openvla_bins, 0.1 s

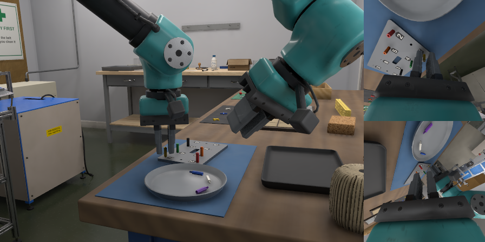R 97 4 519, -60 65 47, -79 -38 -48, 14. L -35 52 653, 2 98 22, -100 4 -8, 13. Camera 224, -2 -98 -22

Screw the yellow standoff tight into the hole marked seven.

128 128 128 128 128 128 37 128 128 128 127 88 119 35
